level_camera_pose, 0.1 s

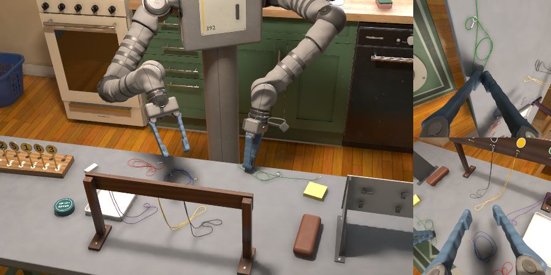R -146 965 1233, 29 69 -66, -91 0 -41, 50. L 81 1119 1337, -24 88 -40, -45 -47 -76, 0. Camera 1965, -3 60 80, 100 5 0
R464741558529569434409500459050 L520780584476588460455453424000

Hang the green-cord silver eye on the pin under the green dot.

L522782583472588462449453428000
